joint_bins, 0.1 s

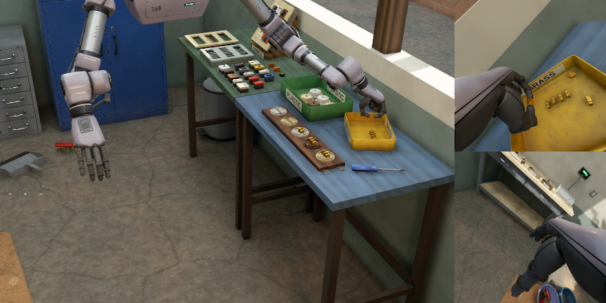R joints 25 25 93 25 -81 1, 592 -423 998, 0 0 -100, 100 0 0, 96, tips 15 -12 123, 26 105 124, 5 106 125, -16 106 122, -40 102 103. L joints 2 39 72 6 -59 67, 418 658 826, -1 -1 -100, -42 -91 1, 4, tips 15 -32 108, 22 -58 110, 5 -45 62, -12 -43 55, -28 -40 50. Torso joints 518. Base. Camera 1955 -669 1820, -78 36 -50, 42 91 0

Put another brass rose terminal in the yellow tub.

128 127 128 128 128 128 255 128 128 128 128 128 128 128 128 128 128 128 128 128 128 128 135 124 113 124 138 125 0 128 128 128 128 128 128 128 128 128 128 128 128 128 128 128 128 128 128 128
